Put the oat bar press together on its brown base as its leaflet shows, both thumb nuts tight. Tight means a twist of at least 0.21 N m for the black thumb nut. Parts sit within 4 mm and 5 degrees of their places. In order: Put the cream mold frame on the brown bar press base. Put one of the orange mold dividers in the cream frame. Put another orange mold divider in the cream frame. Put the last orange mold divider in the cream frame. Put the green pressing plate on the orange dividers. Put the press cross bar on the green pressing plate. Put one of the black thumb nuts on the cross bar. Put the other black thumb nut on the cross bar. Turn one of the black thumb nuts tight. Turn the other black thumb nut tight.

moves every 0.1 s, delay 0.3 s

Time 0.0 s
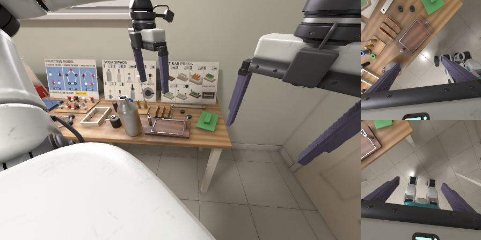C540 R541549291500600500571500429128e581494229 L474550358500600500571500429128e412496318 E545540

hold
B500500504
B500500516
B500500531
L498500500 B500500546
R499500501 B500500557
B500500564
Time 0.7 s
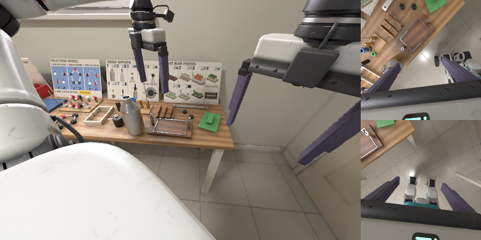C540 R541549291500600500571500429128e581494228 L474550358500600500571500429128e413496319 E545540

R499500500 L499500500 B500500568
B500500569
B500500565
B500500557
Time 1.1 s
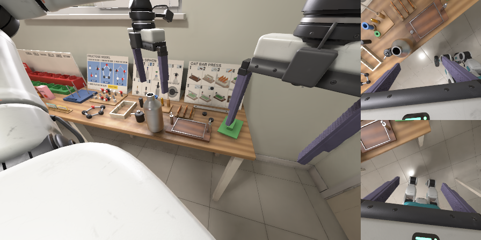C540 R541549291500600500571500429128e581494227 L473550358500600500571500429128e414496320 E545540

B500500547
L501500500 B500500534
B500500519
L502500500 B502500507
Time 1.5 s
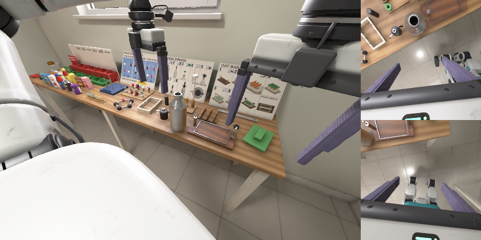C540 R541549291500600500571500429128e581494227 L473550358500600500571500429128e413496319 E545540

R502500499 B509500504
B519500510
B530500517
B540501522
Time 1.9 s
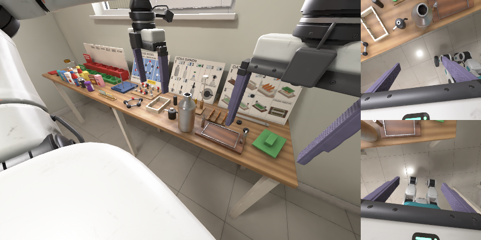C540 R541549291500600500571500429128e581494229 L474550359500600500571500429128e412496318 E545540

R500501502 B548501527
B555502531
B560502534
B564502536
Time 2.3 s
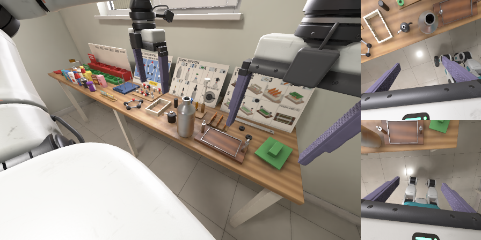C540 R541549291500600500571500429128e580494226 L474550359500600500571500429128e411496317 E545540

B565502537
L499500500 B565502536
B563502535
B559502534
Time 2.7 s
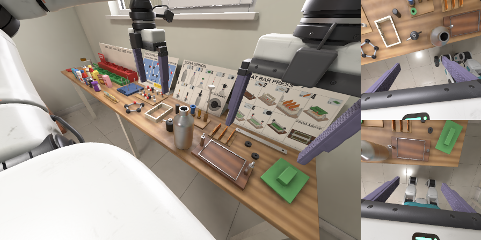C540 R541549291500600500571500429128e578495225 L474550359500600500571500429128e411496316 E545540

B554502531
B548501527
B540501522
L500499499 B530501517
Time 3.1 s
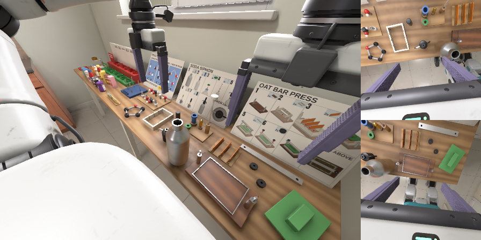C540 R541549291500600500571500429128e579494226 L473550358500600500571500429128e410496316 E545540

R499499498 L500499499 B519500511
R499499498 B509500505
hold
hold
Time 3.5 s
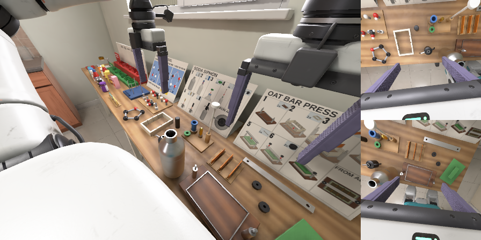C540 R541549291500600500571500429128e580494228 L474550358500600500571500429128e411496317 E545540

hold
hold
hold
E488501
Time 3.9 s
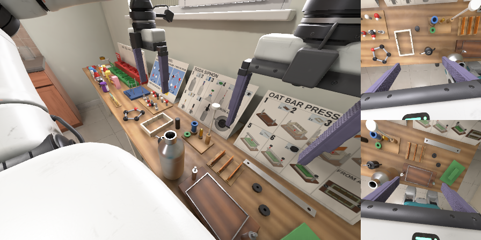C540 R541549291500600500571500429128e581495229 L474550358500600500571500429128e412496318 E545540

E462503
E429506
E405508
E398509
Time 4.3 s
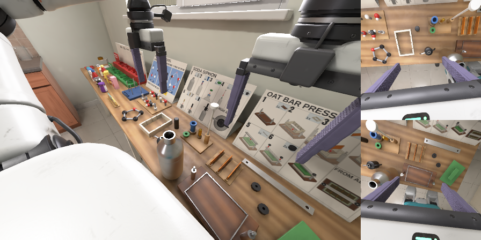C540 R539549292500600500573500431128e581494231 L470550358500600500572500431128e409496316 E543540

E412508
E442505
hold
hold
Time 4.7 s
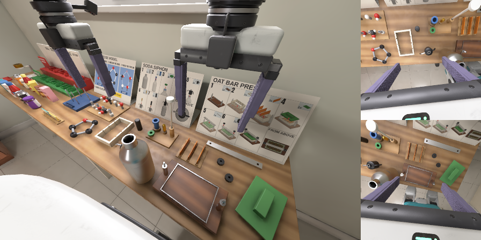C542 R512548303500600500593500464128e574494263 L423549338500600500593500464128e383495275 E521542

hold
hold
hold
hold
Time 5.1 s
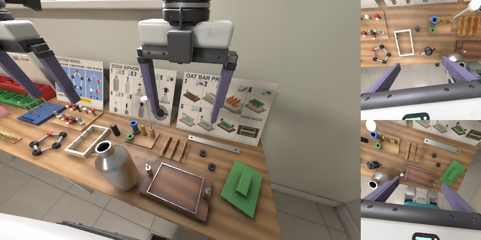C543 R501548305500600500598500478128e568493274 L408549325500600500598500478128e377495258 E512543

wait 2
L498500500500499500500
L495499500501498499500
L493499500501497498500
L491499499501497498500e496503493
L489499499502496498500e495504491
L487498499502495497500e493507491
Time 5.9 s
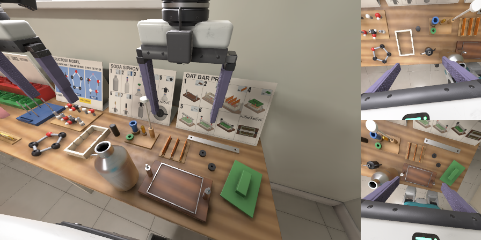C543 R501548305500600500598500478128e568493274 L406549325501600501598499480128e377495257 E512543

L485500499502494496500e492509491
L484501499502494496500e491511490
L484501499503494496500e491512490
L484503499503493495500e491514490
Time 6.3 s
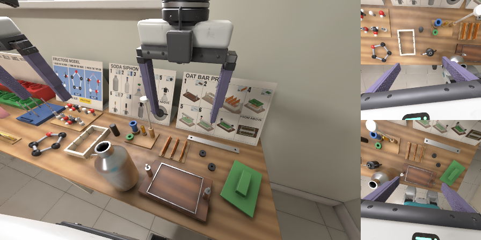C543 R501548305500600500598500478128e568494274 L401548325506600504599495487128e374498254 E512543

L484505499502493494500e491516491
L484506499502493494500
L485507500502493494500
L488509501501494493500
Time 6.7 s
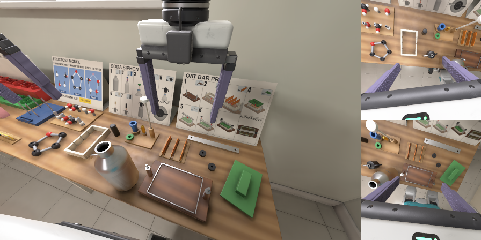C543 R501548305500600500598500478128e568493274 L394549325513599509599487497128e370504249 E512543

L490511503501495492500e492522497
L492512504502495492500e492525499
L496513506501496493500e494524502
L499513508501497493500e496523506
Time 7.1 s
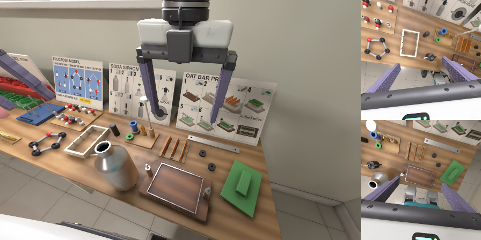C543 R501548305500600500598500478128e568494274 L388553325523596513597476506128e366512246 E512543

L502513510501498493500e497523508
L506512512500499493500e498523512
L510511514500500494500e499522515
L513509516501501495500e501518517
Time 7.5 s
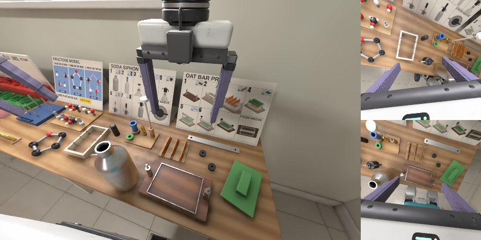C543 R501548305500600500598500478128e568493274 L387558328534593517593464511128e363523247 E512543

L515506517501501496500e502514519
L517504518500502497500e504512521
L519501519501503498500e506509523
Re500499500 L519499518501504499500e507504522
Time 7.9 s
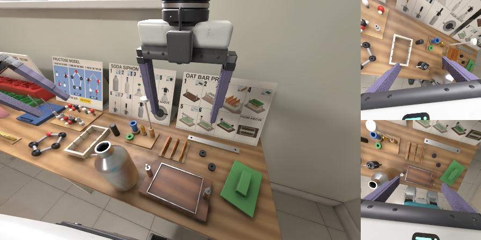C543 R501548305500600500598500478128e568493274 L391563335542589517589456510128e363532253 E512543

L517498516501505501500e508500521
Re500499499 L514498513501507504500e508495520
Re500499498 L509501508500508506500e507492516
L503502504499508507500e507492513
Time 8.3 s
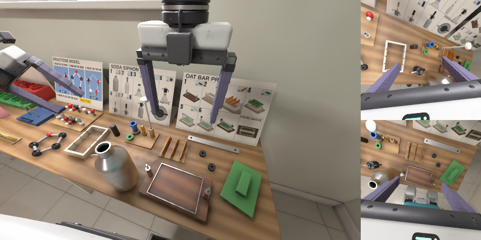C543 R501548305500600500598500478128e568493274 L399564342545588516588454505128e365537263 E512543

L500502502499509507500e507490513
L498500502499508508500e506488510
L496498502499507509500e506486509
L493496501499507509500e505486505
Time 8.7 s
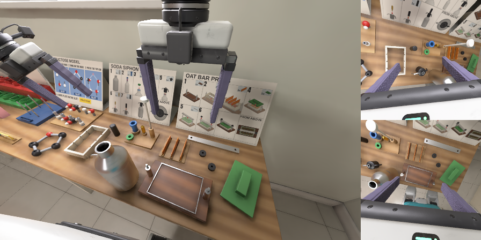C543 R501548305500600500598500478128e568493273 L403564345538592510592462494128e369534271 E512543

L491495500499506508500e505486505
L490493499499505508500e504487502
L488492499499504509500e504486501
L487491498499504509500e504485501
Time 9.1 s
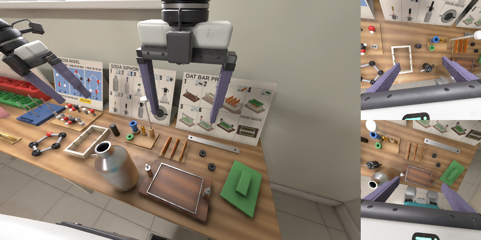C543 R501548305500600500598500478128e568493273 L400563346527596504595474484128e371528274 E512543

L487491498499503508500e504485500
L487491497499502507500e503487498
L487491497500502506500e502489498
L488491497500502506500e502490498
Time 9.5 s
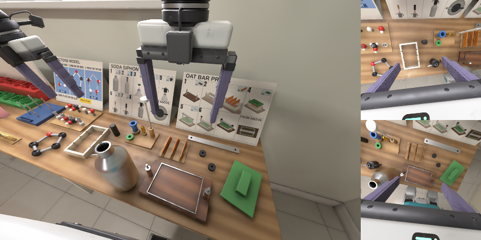C543 R501548305500600500598500478128e568493273 L395559345515599502597486478128e373522276 E512543

L489492497499501505500e502491498
L490493497499500504500e502491498
L491494497500500504500e501493498
L493495497500500503500e501494499
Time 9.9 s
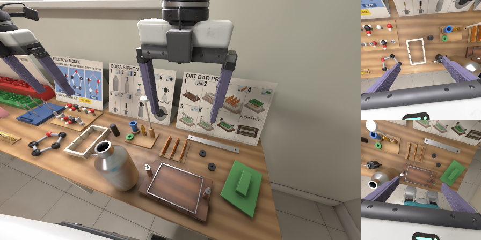C543 R501548305500600500598500478128e568493273 L389555344505600501597495475128e374516275 E512543

L495496498
L497498499500500501500
hold
hold
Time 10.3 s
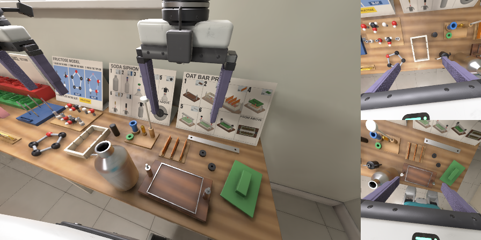C543 R501548305500600500598500478128e568493273 L386552343501600500597499475128e375513274 E512543

R506505500 L500506500499500500495
R514510500 L500514500
R525517500 L500526500
R533524500 L500536500
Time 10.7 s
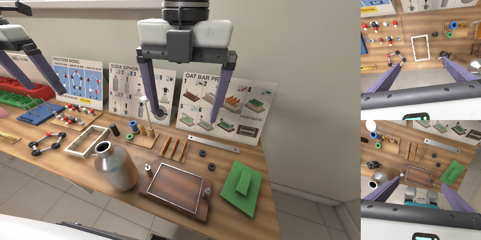C543 R501548305500600500598500478128e568493273 L385552343500600500597500475128e375513274 E512543

R539529501 L500543500
R542531501 L500547500
R542530500 L500549500
R542530500 L501548500
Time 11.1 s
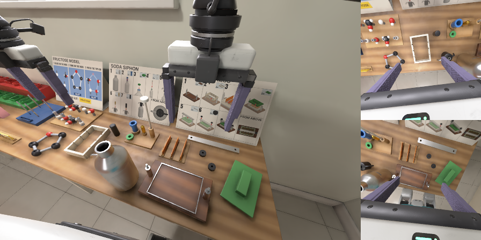C543 R513557305500600500598500478128e579496273 L385565343500600499597500475123e372518273 E512543

R543531500 L500548500
R543531500 L500547500
R542530500e530517483 L500544500
R542530500e528516481 L500540500e498513499
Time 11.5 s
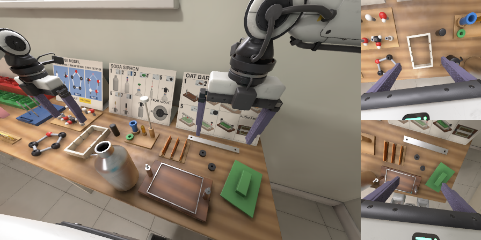C543 R532570305500600500598500478128e596505269 L385587343500600499597500475123e369526270 E512543

R540529501e525518482 L500529500
R537526501e521516483 L500518500
R528519500 L500508500
R518513499
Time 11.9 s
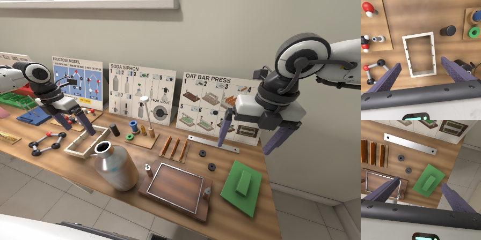C543 R551584305500600500598500478128e610514261 L385606342500600499597500475123e369531270 E512543

R508506500
hold
hold
hold
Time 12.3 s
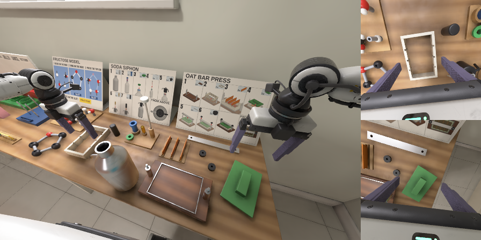C543 R561592305500600500598500478128e618520255 L385609342500600499597500475123e368533270 E512543

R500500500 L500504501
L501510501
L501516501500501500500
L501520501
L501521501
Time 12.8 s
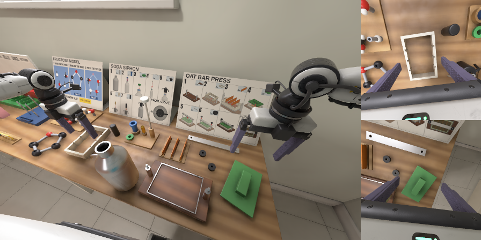C543 R561592305500600500598500478128e618520255 L385610343500600500597500475123e368533270 E512543

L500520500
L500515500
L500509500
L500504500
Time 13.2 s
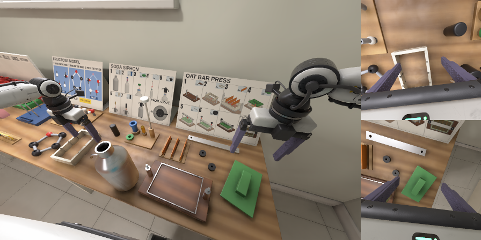C543 R561592305500600500598500478128e618520255 L386618343500600499597500474123e369534272 E512543

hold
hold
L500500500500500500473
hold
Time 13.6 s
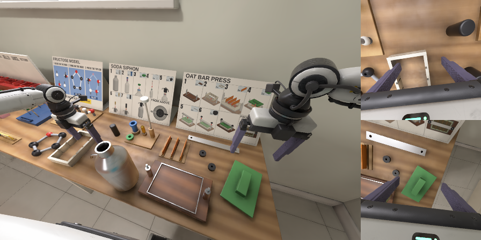C543 R561592305500600500598500478128e618520255 L385623343500600499597500474123e370534273 E512543

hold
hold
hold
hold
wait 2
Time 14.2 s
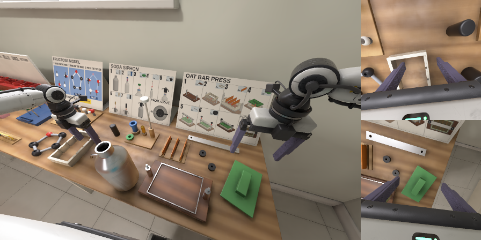C543 R561592305500600500598500478128e618520255 L385623343500600500597500474096e370534273 E512543

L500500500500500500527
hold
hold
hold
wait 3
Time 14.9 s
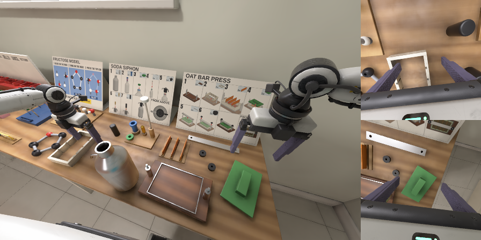C543 R561592305500600500598500478128e618520255 L385623343500600500597500474123e370534273 E512543

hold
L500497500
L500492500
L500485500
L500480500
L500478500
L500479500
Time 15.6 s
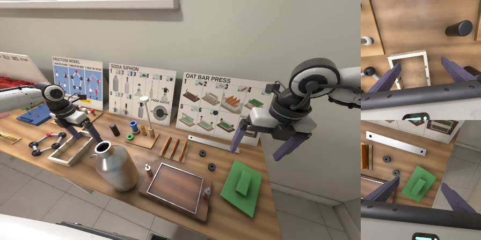C543 R561592305500600500598500478128e618520255 L385621343500600500597500474123e369534272 E512543

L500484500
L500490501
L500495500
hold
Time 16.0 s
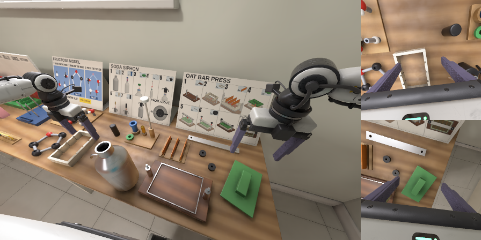C543 R561592305500600500598500478128e618520255 L385611343500600500597500474123e369534271 E512543

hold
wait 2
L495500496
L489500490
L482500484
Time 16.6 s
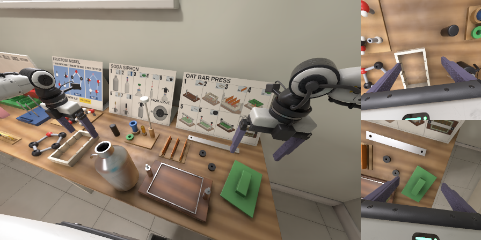C543 R561592305500600500598500478128e618520255 L385609343500600500597500474123e369533271 E512543

L478500481
L480499484
L486499488500499500500
L493500494
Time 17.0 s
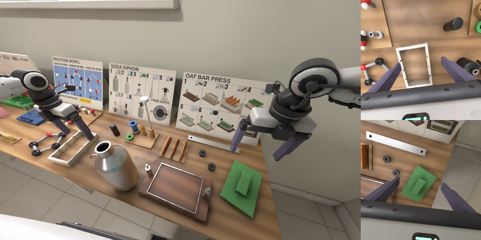C543 R561592305500600500598500478128e618520255 L381609339500600499597500474123e366535266 E512543

hold
hold
L500505500
L500510500
